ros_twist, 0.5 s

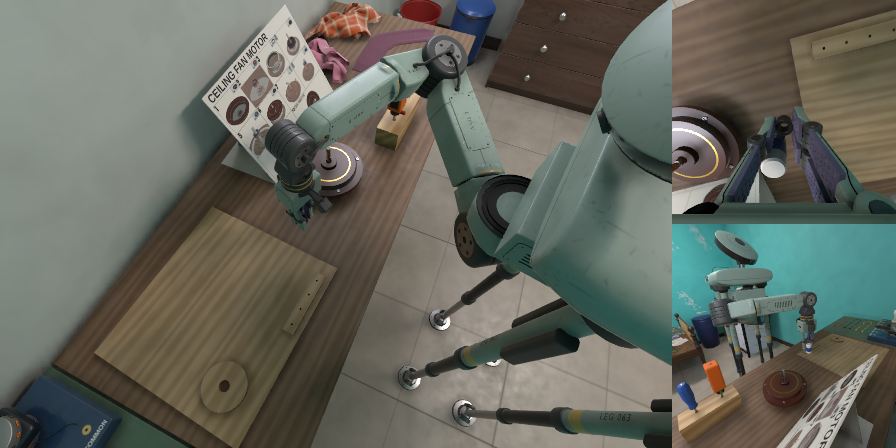R 597 123 908, 0 1 -100, 13 99 1, 20. Base. Camera 310 399 1602, 27 -38 -88, -82 -57 -1

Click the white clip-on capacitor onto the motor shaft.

twist: {linear: {x: 0.067, y: -0.190, z: 0.074}, angular: {x: 0.00, y: -0.01, z: -0.70}}
gripper: {position: 0.000}
cmd_vel: {linear: {x: 0.000, y: 0.000}, angular: {z: 0.000}}
